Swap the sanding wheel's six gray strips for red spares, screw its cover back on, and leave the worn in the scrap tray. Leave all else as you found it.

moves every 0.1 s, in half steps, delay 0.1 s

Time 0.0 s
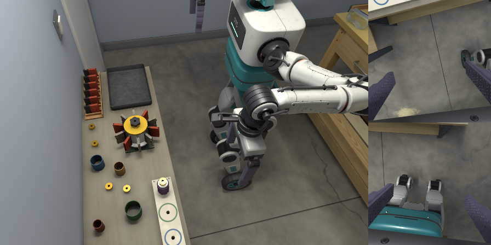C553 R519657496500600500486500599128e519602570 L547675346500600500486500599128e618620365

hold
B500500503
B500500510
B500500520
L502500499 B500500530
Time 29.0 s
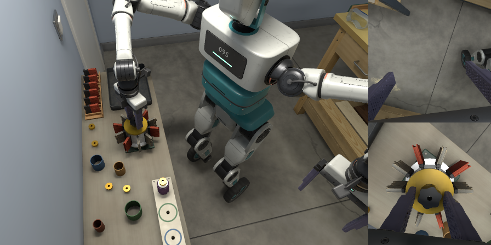C553 R462709406500600500558500418050e456625479 L602675313500600500438500579128e654621365

R499500498500618500500
R500500500500618500500
R501500502500614500500
R501500502500600500500
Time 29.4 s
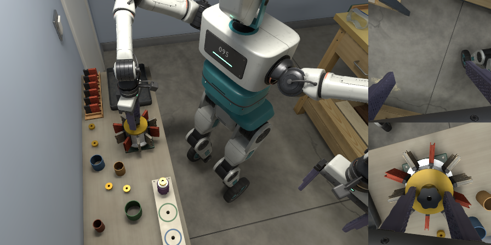C553 R462709406500600500472500404050e459620478 L602675313500600500438500579128e654621365

R500502500500580500460
R499500498500546500460
R500500500502514499460
hold
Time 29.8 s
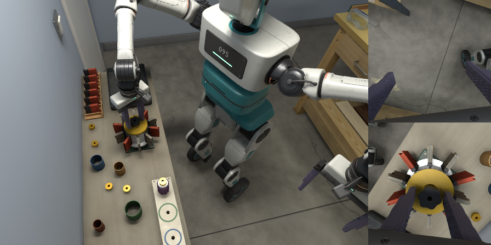C553 R462709406500600500424500435050e461617477 L602675313500600500438500579128e654621365

R500500500500500500460
R500500500500500500490
R500500500500494500490
R500500500500468500490
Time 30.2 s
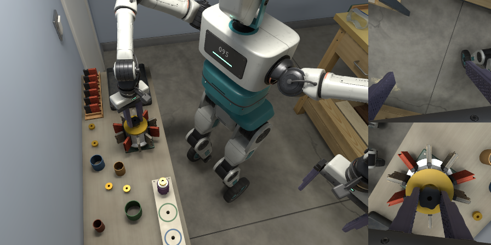C553 R462709406500600500423500436036e461617477 L602675313500600500438500579128e654621365

R500500500500436500500
R500500500500408500500e492512505
R500498500500390500500
R500498500500384500500
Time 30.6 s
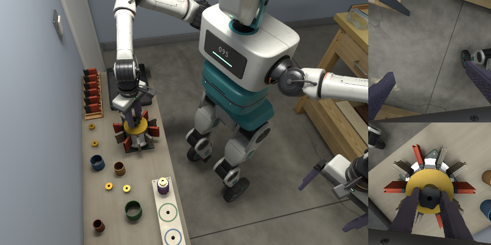C553 R462709406500600500458500409036e460619477 L602675313500600500438500579128e654621365

R500498500500382500500
R500498500500382500500
R500498500500382500500
R500498500500382500500
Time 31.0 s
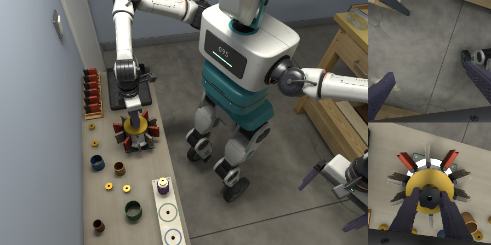C553 R462709406500600500544500410036e457624479 L602675313500600500438500579128e654621365

R500496500499384498500e493514504
R500496500499384498500
R500496500500382500500
R500496500500382500500
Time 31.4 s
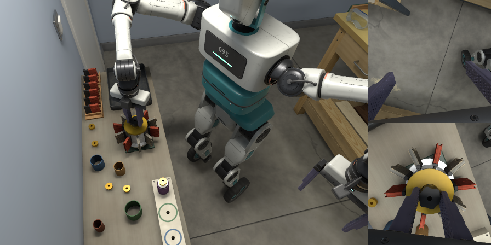C553 R462709406500600500597500477036e455628480 L602675313500600500438500579128e654621365

R500496500500382500500
R500496500500382500500e497508499
R500494500502382499500
R500494500500382500500
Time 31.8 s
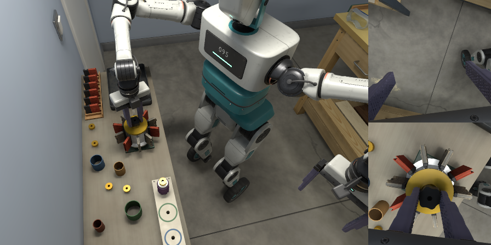C553 R462709406500600500578500562036e453632480 L602675313500600500438500579128e654621365

R500494500500382500500
R500494500502382499500
R500494500500382500500
R500494500500382500500e499504498
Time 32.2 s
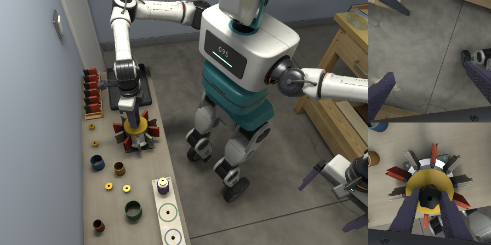C553 R462709406500600500501500600036e452636481 L602675313500600500438500579128e654621365

R500492500502382499500
R500492500500382500500
R500492500500386500500
R500492500501400502500
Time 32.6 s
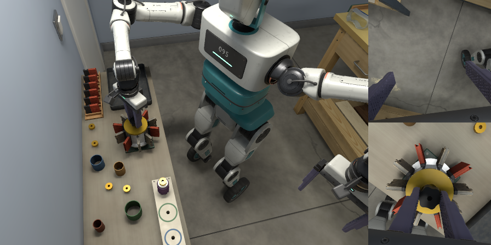C553 R462709406500600500422500563036e452638481 L602675313500600500438500579128e654620365

R500492500500420500500
R500492500500454500500
hold
hold
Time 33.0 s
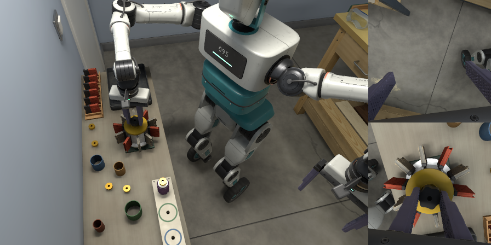C553 R462709406500600500400500510036e451640480 L602675313500600500438500579128e654620365

R500492500500500500514
hold
hold
hold
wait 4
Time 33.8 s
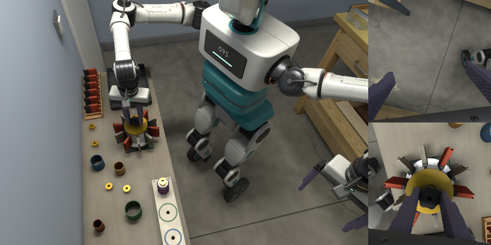C553 R462709406500600500400500509046e451640480 L602675313500600500438500579128e654620365

R501504502502504499500
R501504502500530500500e502492499
R503504501500560500500
R501502502500586500500
